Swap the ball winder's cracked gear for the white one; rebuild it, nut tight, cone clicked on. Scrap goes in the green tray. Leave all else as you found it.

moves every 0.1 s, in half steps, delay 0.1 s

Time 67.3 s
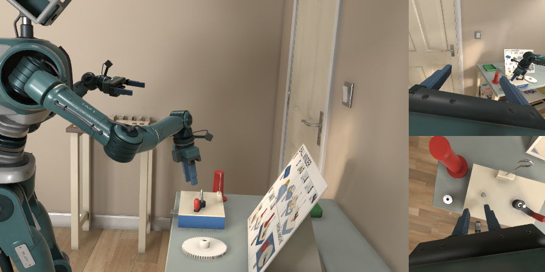C512 R496619613523597509546497411033e450571542 L436555715596507472471517406110e324593711

R510476403510518480500
R512474405510518480500
R512472410510518482500
R510472417510518482500
R509478436508514486500
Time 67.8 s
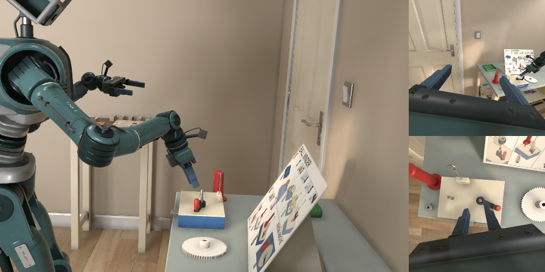C512 R499612588542590512530498405033e439566517 L436555715596507472471517406110e324593711

R505486456505508491500
R504492478501504496500
hold
R500500500
hold
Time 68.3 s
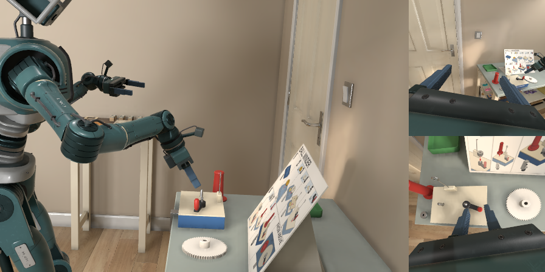C512 R500609578550586512523500403033e433562508 L436555715596507472471517406110e324593711

hold
R502514499500498500500
R503528497500496500500
R503542497500494500500
R504548499500494500500
R506548502
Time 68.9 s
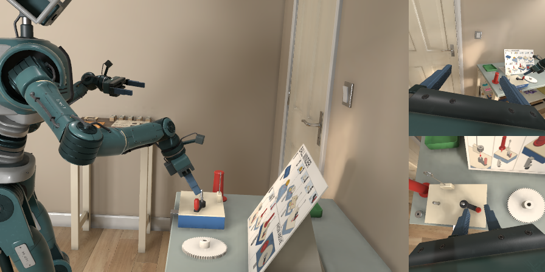C512 R501617577549586514527500404033e432564508 L436555715596507472471517406110e324593711

R506544502
R504538501
R502530501
R502518501
hold
